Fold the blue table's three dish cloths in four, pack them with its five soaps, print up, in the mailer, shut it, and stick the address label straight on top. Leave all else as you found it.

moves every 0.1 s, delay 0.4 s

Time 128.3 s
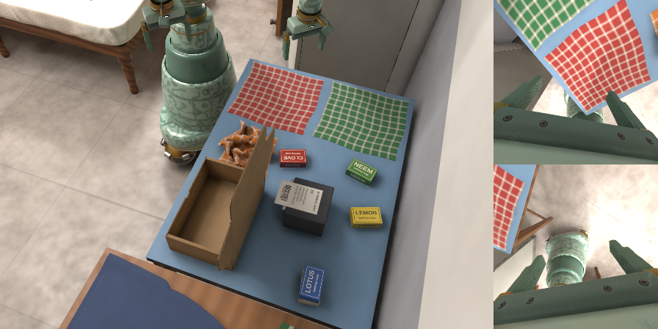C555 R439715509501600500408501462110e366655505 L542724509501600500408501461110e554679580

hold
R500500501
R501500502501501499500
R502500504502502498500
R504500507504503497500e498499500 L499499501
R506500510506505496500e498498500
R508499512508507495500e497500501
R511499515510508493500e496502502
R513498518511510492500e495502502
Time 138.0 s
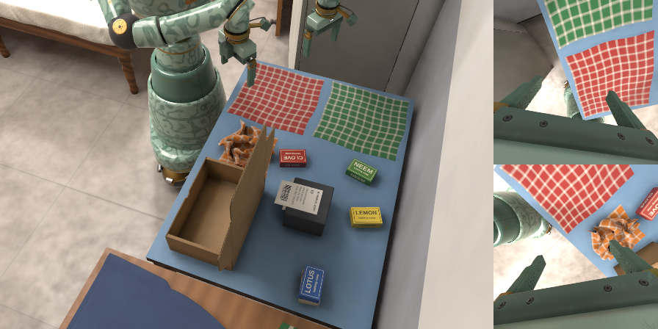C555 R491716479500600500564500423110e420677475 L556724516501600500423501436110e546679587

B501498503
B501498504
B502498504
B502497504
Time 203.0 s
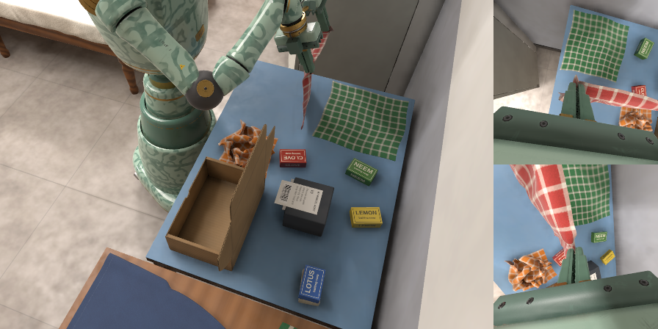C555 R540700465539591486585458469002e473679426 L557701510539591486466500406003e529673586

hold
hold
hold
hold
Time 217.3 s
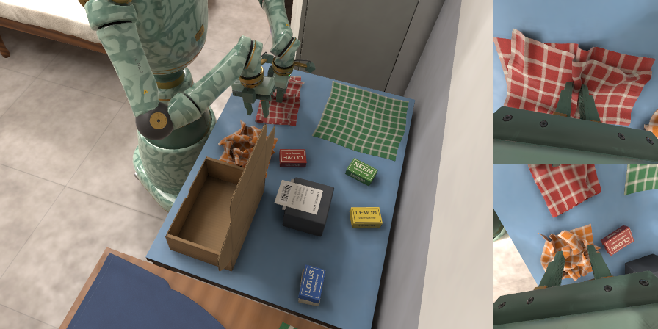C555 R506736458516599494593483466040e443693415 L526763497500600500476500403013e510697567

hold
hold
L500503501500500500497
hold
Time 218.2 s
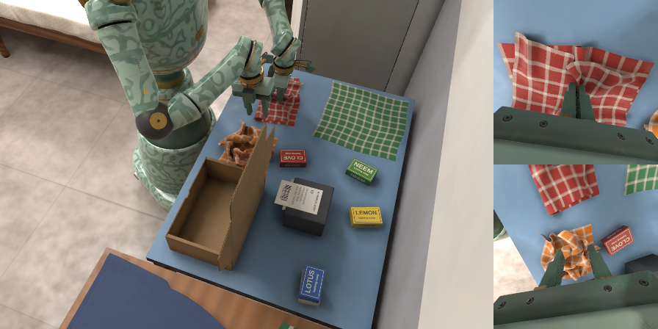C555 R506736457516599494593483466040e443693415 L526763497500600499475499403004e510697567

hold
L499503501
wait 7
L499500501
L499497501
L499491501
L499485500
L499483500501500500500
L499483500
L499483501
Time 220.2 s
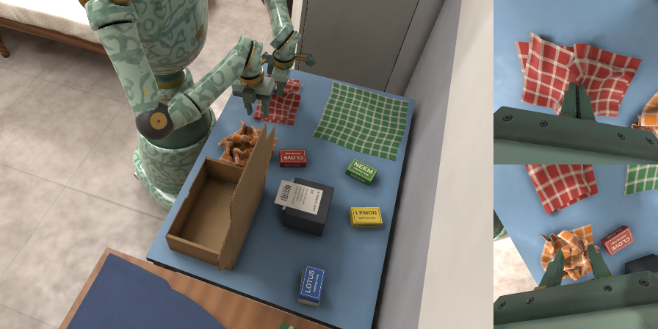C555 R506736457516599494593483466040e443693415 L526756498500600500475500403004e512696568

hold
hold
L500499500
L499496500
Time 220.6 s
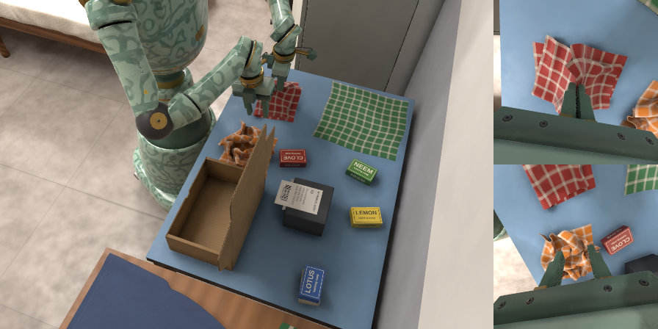C555 R506736457516599494593483466040e443693415 L525750498500600500476500403004e513694569

L498492501
L497486502500501500500
L496480501500502500500
L496477501500502500500
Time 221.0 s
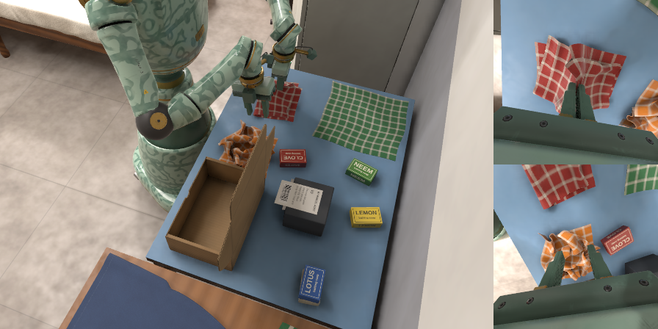C555 R506736457516599494593483466040e443693415 L525749498500600500475500403004e514694569

L496477502500502500500
L495477502500503500500
L492478503501503500500
L488481504501503501500
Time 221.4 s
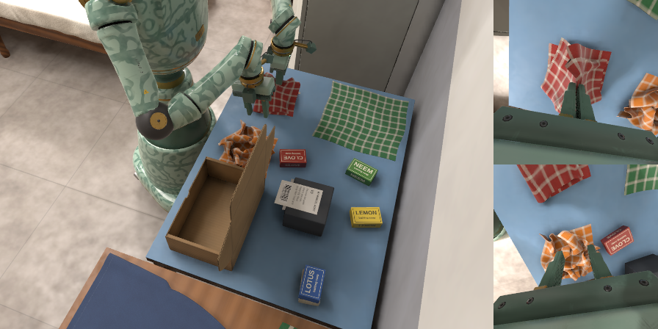C555 R506736457516599494593483466040e443693415 L524742498500600500473500404004e516691570

L484485505500504501500
L481488505500503500500e502498503
L479492506501502500500
L478496506
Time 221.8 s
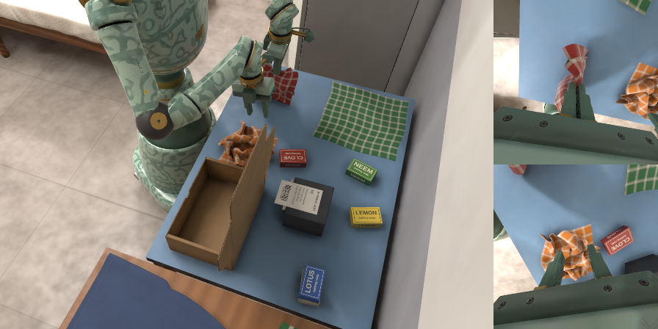C555 R506736457516599494593483466040e443693415 L520732499500600500469500405004e520687571

L480499506
L484500505
L490500504
L495500502
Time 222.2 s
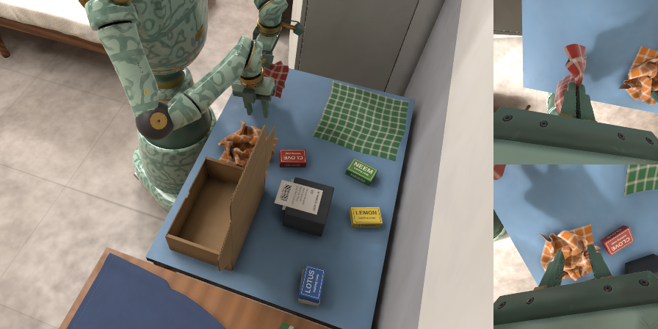C555 R506736457516599494593483466040e443693415 L513729501500600500466500406004e521686572

hold
hold
L500499500
hold
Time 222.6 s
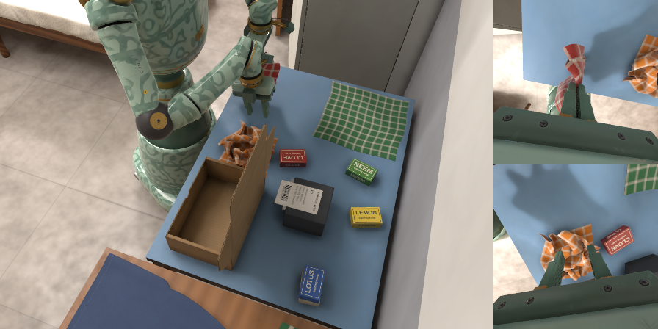C555 R506736457516599494593483466040e443693415 L507729503500600500466500406004e521686573

hold
hold
hold
hold
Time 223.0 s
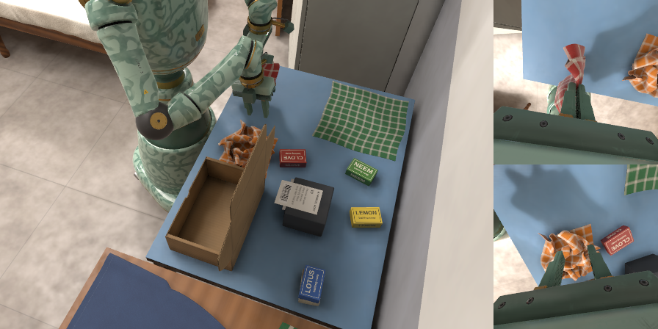C555 R506736457516599494593483466040e443693415 L507729503500600500466500406004e521686573

hold
hold
hold
hold
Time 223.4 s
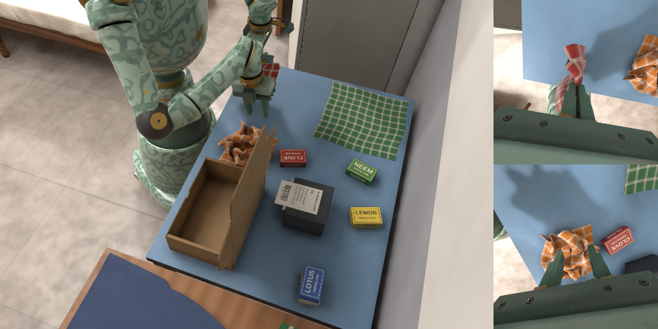C555 R506736457516599494593483466040e443693415 L507729503500600500466500406004e521686573

hold
hold
L501502502499500500500
L502504503497501501500
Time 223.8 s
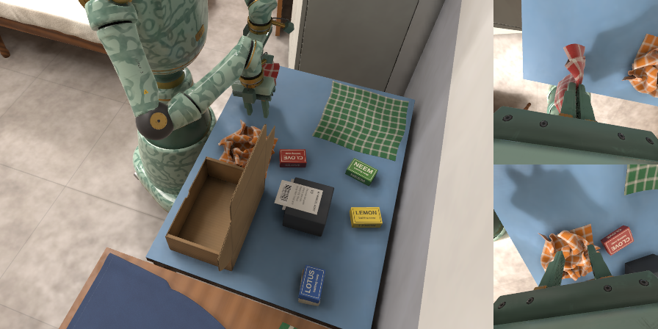C555 R506736457516599494593483466040e443693415 L507729503500600500466500406004e521686573

L504507506495501501500
L506510509494500502500
L507512510493500502500e485516525
L507512511493500502500e484515525
L506512511493500502500
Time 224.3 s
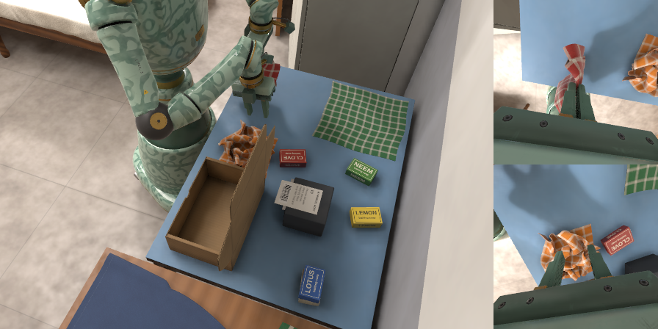C555 R506736457516599494593483466040e443693415 L508730504499600497465497406004e520687575

L505512512493500502500
L505511512492500503500
L505511513492500503500
L504511513493500502500
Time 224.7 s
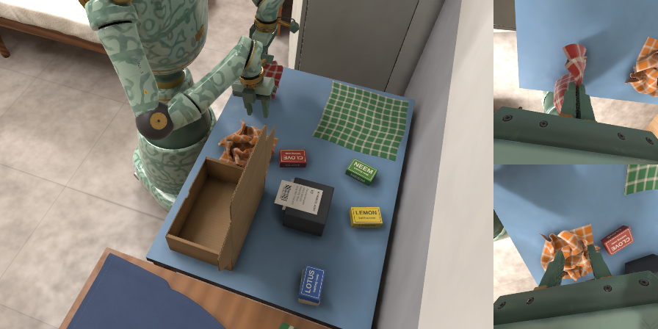C555 R506736457516599494593483466040e443693415 L511735509496599488466487407004e515693585

L504511513493500502500
L505511512492500503500
L505511513492500503500
L504511513492500503500
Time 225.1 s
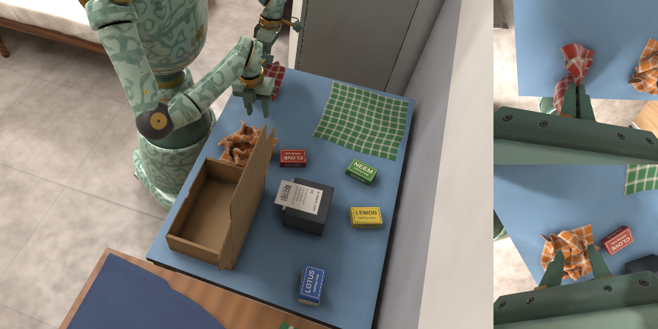C555 R506736458516599494593483466040e443693414 L513741515491596475466474410004e507697600

L504510512492499503500
L504510512492499503500
L505511513492500503500
L505511513492500503500
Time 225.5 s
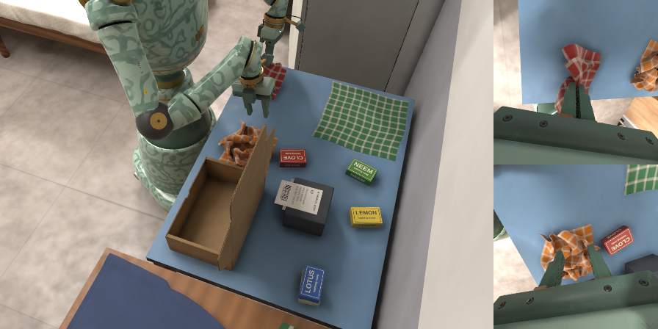C555 R506736457516599494593483466040e443693414 L515745520487593466467463413004e503697607

L504510512491500503500
L504510513491500503500
L505511513492500502500
L505511512493500502500
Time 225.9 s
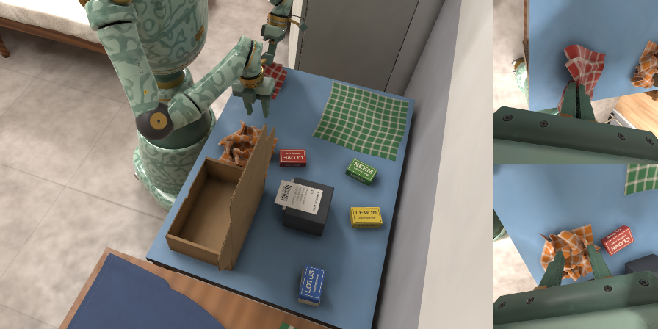C555 R506736457516599494593483466040e443693414 L518751526483587453470450419004e496696617

L503510510494500502500
L502507508496500502500
L501505505497500501500
hold
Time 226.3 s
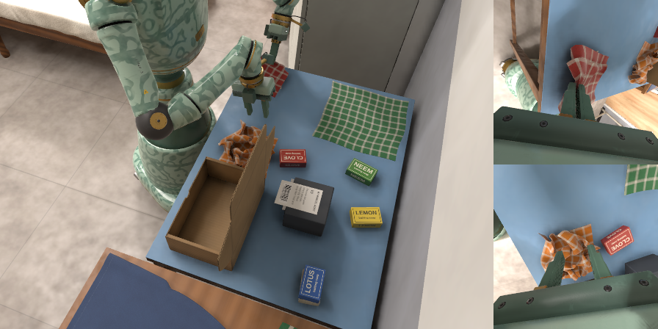C555 R506736458516599494593483466040e443693414 L519755531480580444472441425004e493695621

hold
L500499500
hold
L500500500500500500516
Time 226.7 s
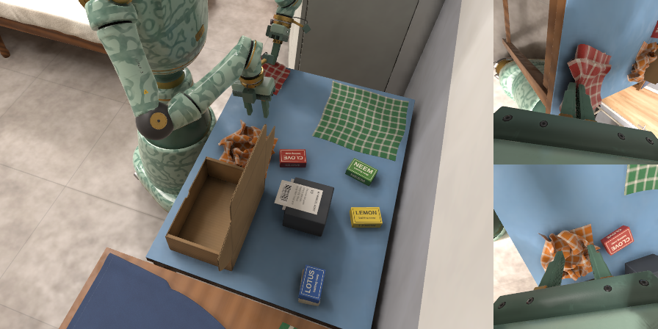C555 R506736457516599494593483466040e443693415 L520758534478577440473436428004e491695623

L500500500
hold
hold
hold
hold
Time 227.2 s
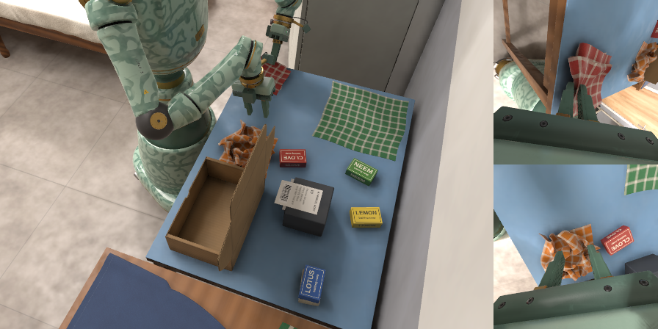C555 R506736458516599494593483466040e443693414 L520758534478577440473436428020e491695623

hold
L500498502
L501496504
L502494507
L503492509
L504490511
L504489511
L504488509502501499500
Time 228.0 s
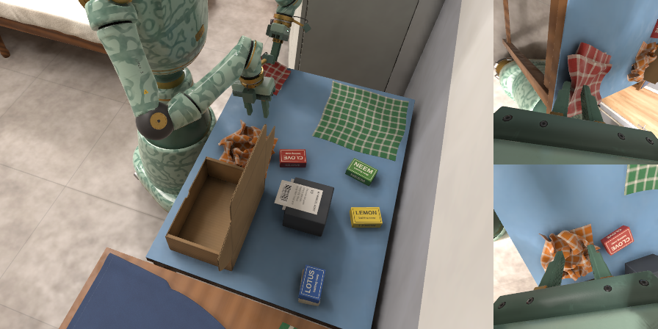C555 R506736457516599494593483466040e443693414 L521758535478577440473436428020e491694623

L504487506505503497500
L505485501508505495500
L505483498510506493500
L505482497512506492500
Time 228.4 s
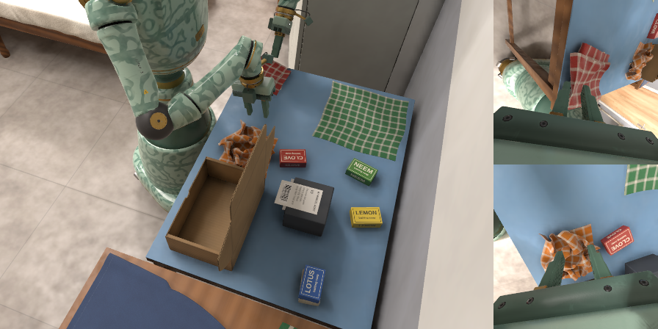C555 R506736458516599494593483466040e443693415 L523753540478577440473436428020e492690628

L505482496512507492500
L505484495510509492500
L505486495509510493500
L504489494507512494500
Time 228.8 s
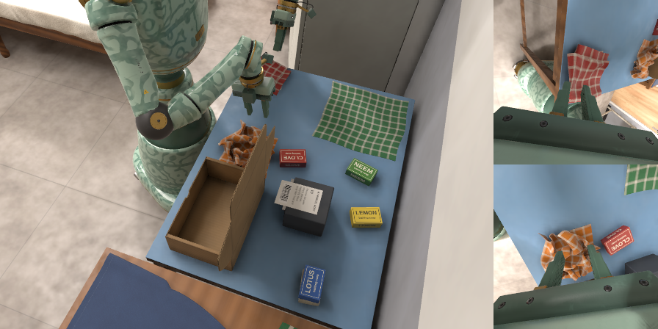C555 R506736457516599494593483466040e443693414 L525746540481586452462448423020e498686627

L503492492505514495500
L502494492505515495500e511504483
L502494492505515495500
L503494492504515495500
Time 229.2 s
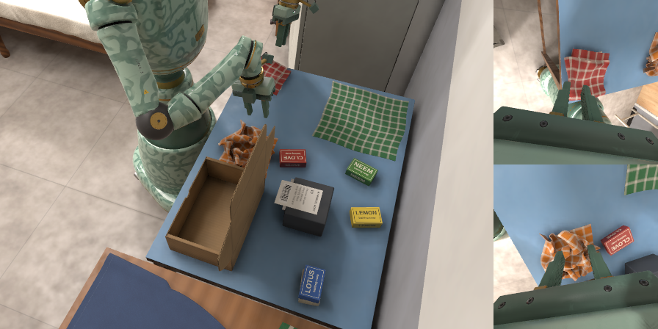C555 R506736457516599494593483466040e443693415 L527740538486593466449464422020e504685623

L503493492504514495500
L502493492505514496500
L503494493505515495500
L504494492505515495500
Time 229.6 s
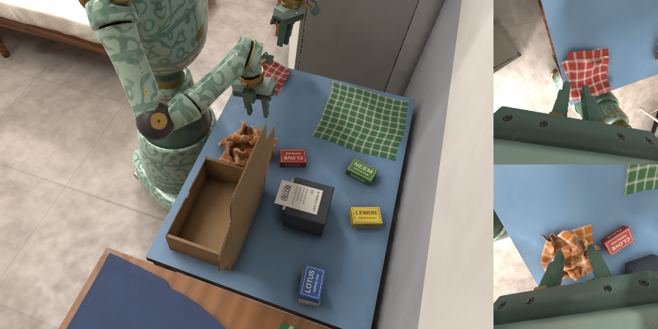C555 R506736458516599494593483466040e443693414 L528737534488597477428476435020e511686614

L503493492504514495500
L503493492504514495500
L503493492505515496500
L503494492505514496500
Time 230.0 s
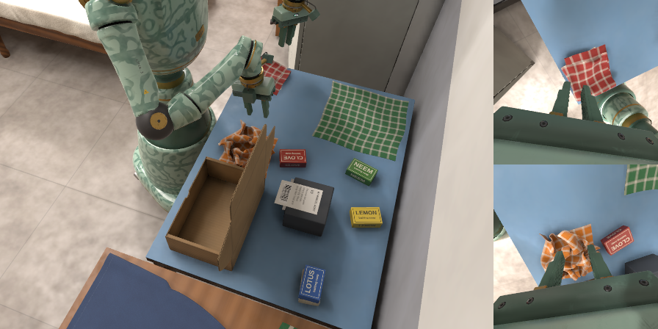C555 R506736457516599494593483466040e443693414 L530734531490598486416484448020e515685608

L503494493504513496500
L503495495503510496500
L502497497502506498500
hold
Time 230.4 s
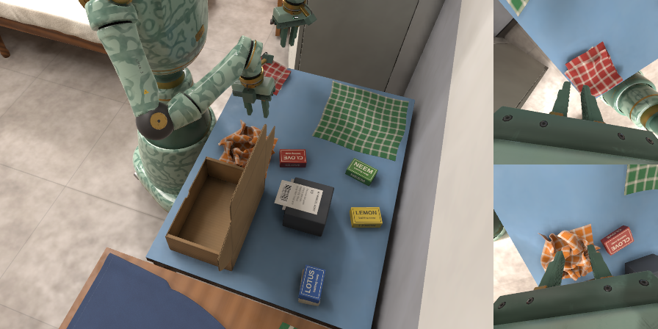C555 R506736458516599494593483466040e443693414 L531732528495600495406493468020e519683601

hold
L499499500
hold
R500499500 L500499500500501499520
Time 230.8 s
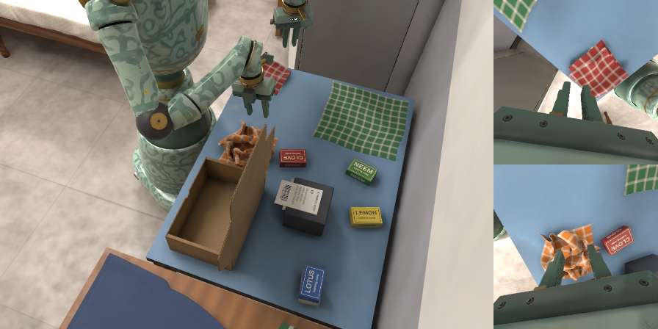C555 R506736457516599494593483466040e443693414 L533730525499600500402499483020e522682596

R506498501 L505499498500502499500
R514496502 L511498495500504499500
R525493503e519500512 L520496491499507497500e501502489
R535490504 L529494488499510496500e502501485
R541489505 L533494486500512496500e504499482
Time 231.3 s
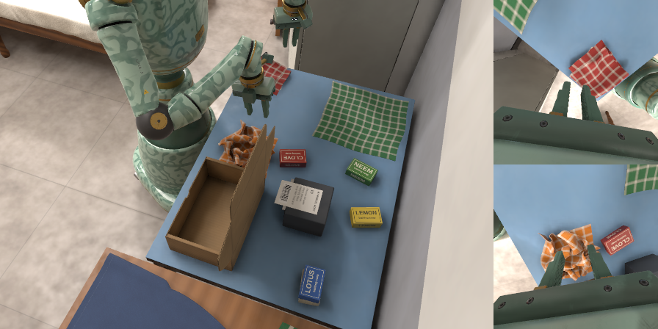C555 R507735457516599494593483466040e443693414 L533729525500600500401500484034e522682596

R543488505 L534493485499512495500
R544488505 L535493485499512495500
R543488505 L535493485499512495500
R543487506 L535493484499513495500
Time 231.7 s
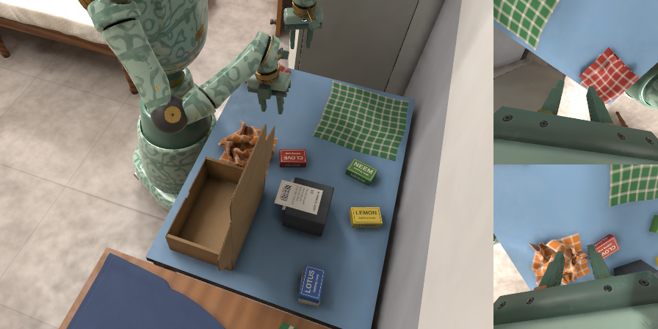C555 R521732459515599494593484466040e455692421 L545727520504600500400504498040e523682589

R544487506500500498500 L535492484499513495500
R543488505 L534492485499512495500
R538489504 L531493486499511495500
R529491503 L523495490499508495500
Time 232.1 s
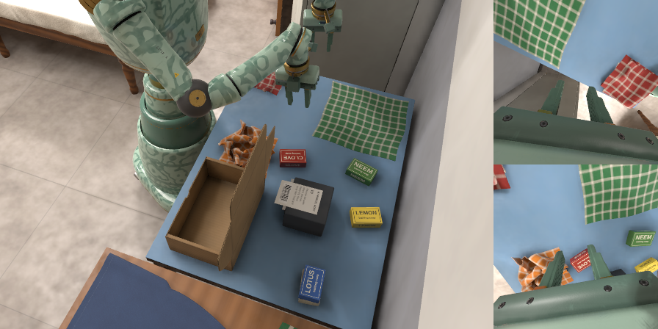C555 R538727461515599494593484466040e466688428 L558725514509600497401510514040e525680583

R519494502 L515496494500505496500
R509496501 L507498497500503498500
hold
hold
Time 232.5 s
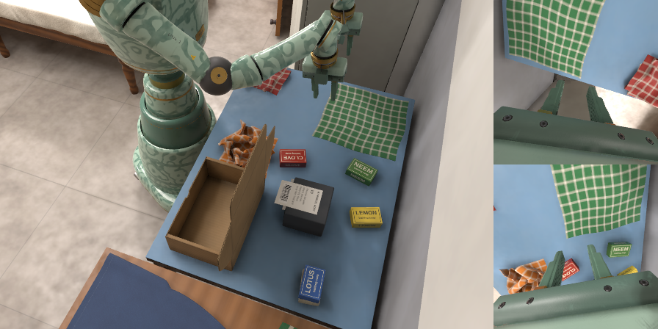C555 R555723463516599495593483466040e479680438 L572722508515599495406516531040e527677574

L499499500
R500501500 L499500500
R500505500e500506501 L500504500e500505500
R499511500e501514501 L500511500e502512500
R499518500e501521499 L500518500e503519501
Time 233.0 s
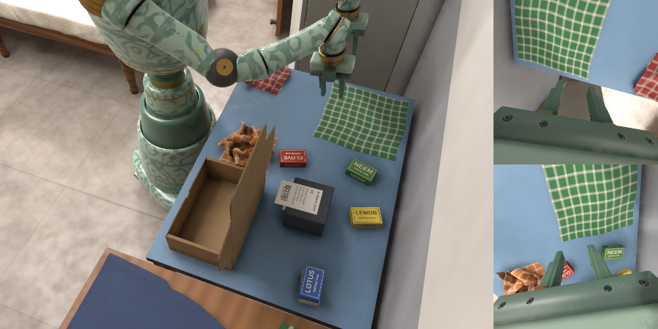C555 R559722464516598494593483466040e483676442 L575722507517598494408518535040e528676571

R500524500e502524499 L500524500e504522502
R500524500e502525499 L500524500500500501500e504522502
R500522500e502524498 L500522501e505521502
R499519500e503522497 L499518501e505520503
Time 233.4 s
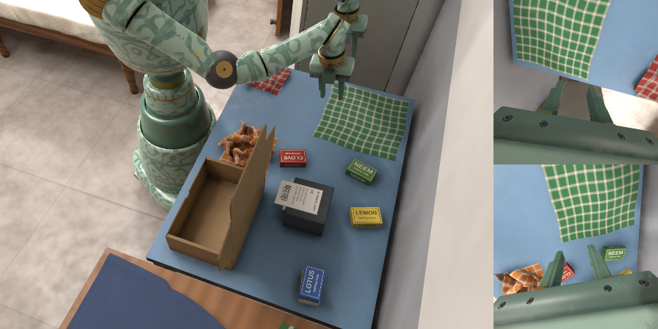C555 R559725464517598494593483466040e483682442 L575725507517598494408518534040e528680571

R499518500500500501500e503521497 L499518500e505520503
R500518500e504522497 L499518500e505520502
R500520500e503524496 L499520500e506521503
R500519500e503524495 L500520500e506521503
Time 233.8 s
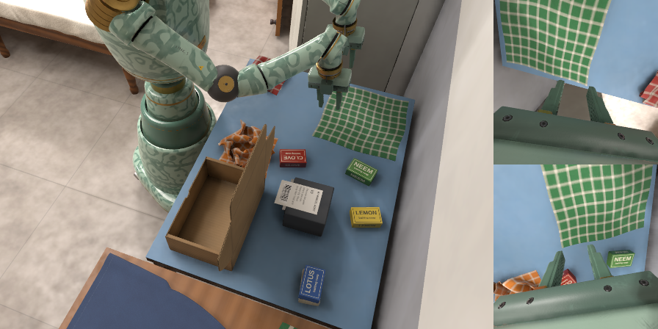C555 R559735464517598494593483466040e483690441 L575735507516599494408517534040e529688572

R499518500e503523494 L500518500e507520503
R499518501e503523493 L500517500e507519504
R500515500499500499500e504521493 L499515500e509517504
R500508500e504515492 L499509500e509511505
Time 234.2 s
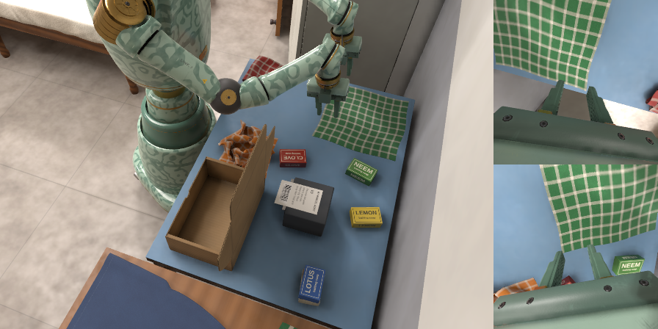C555 R559745464516599494593483466040e485703439 L575745507516599494408517535040e532699574

R500501500 L500501500500500499500e505502503
R499498500 L499498500
hold
hold
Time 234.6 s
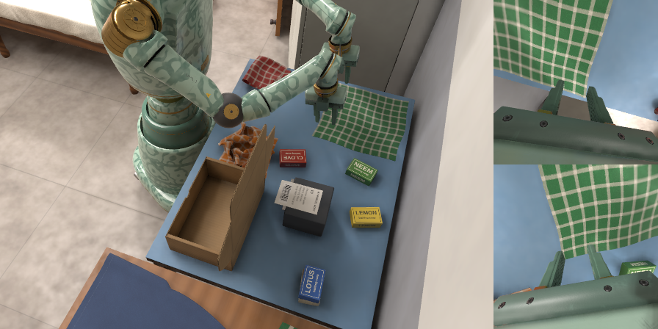C555 R559752464517598494592482466040e486712435 L575752507516599494408517534040e536706575

hold
R501502500 L501502500
R503504499 L503505499
R507508497 L507509497500499500500
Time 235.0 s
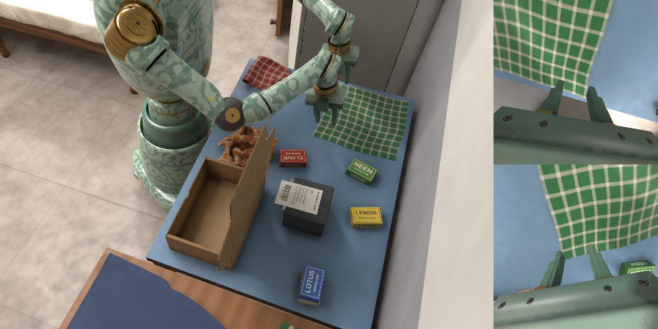C555 R559751464517598494592482466040e486711435 L575751507517598494408518534040e536705576

R511510496 L510512496
R512511496501500500500 L511513496
R511511496 L511512497499500500500
R508508497 L508509498
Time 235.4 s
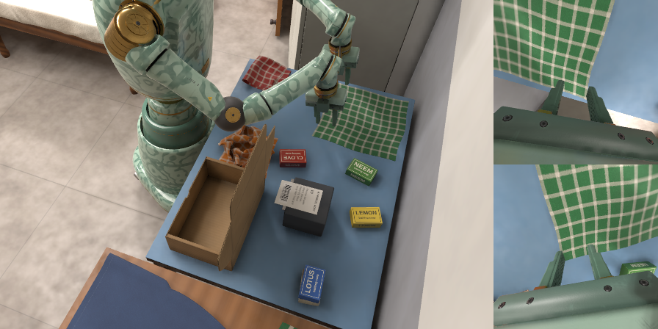C555 R560752464516598494593482466040e487711436 L576752507517598494408518535040e536706575

R505505498 L505506499500500500500
L502503499
hold
hold
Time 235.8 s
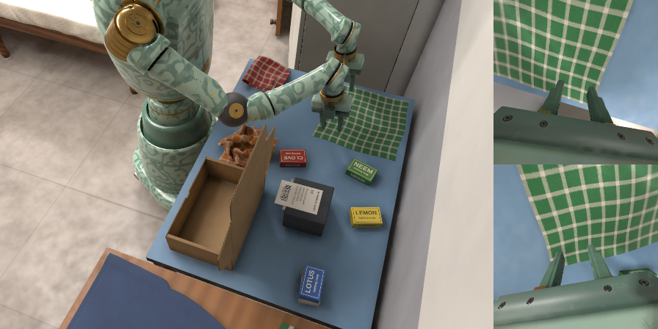C555 R565758462516599495593483466040e489710439 L581759505516598494407517533040e535707570

hold
hold
R500501500 L500500500
L500501500
